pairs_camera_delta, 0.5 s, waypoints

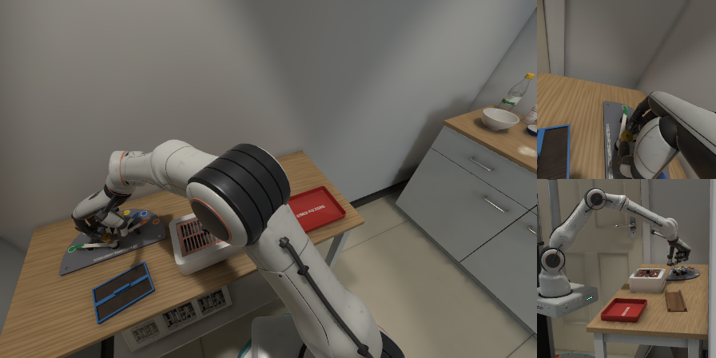R -488 184 691, -6 82 57, -99 -10 4, 11, tips 25 43 154, 25 86 156, 9 64 89, -15 61 80, -31 59 73. Base. Camera 671, 0 -71 -71

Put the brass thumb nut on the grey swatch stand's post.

position x=+0 y=+7 z=+6 rotation rx=-0.5 ry=+1.1 rz=-1.1 grip=-11 thumb thumb_x=+0 thumb_y=+5 thumb_z=-2 index index_x=+1 index_y=-5 index_z=-2 middle middle_x=+0 middle_y=+0 middle_z=+0 ring ring_x=+0 ring_y=+1 ring_z=+0 little little_x=+1 little_y=+0 little_z=+1 | base forward=+0 left=+0 turn_left=+0.0
